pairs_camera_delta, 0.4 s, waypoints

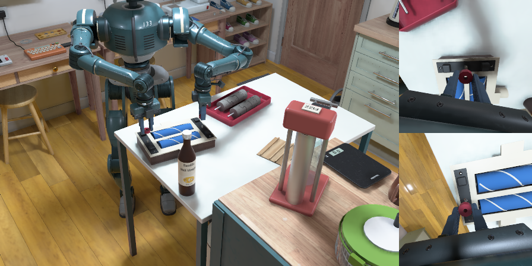R -214 -17 1726, -2 82 57, 87 -27 41, 27. L 12 -77 1823, -2 82 58, 19 57 -80, 29. Base. Camera 1099, 2 -82 -57

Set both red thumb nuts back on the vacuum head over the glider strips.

R: position x=+0 y=+24 z=+18 grip=-26 | L: position x=-1 y=+26 z=+16 rotation rx=-0.5 ry=+0.2 rz=-0.2 grip=-28 | base forward=+0 left=+0 turn_left=+0.0
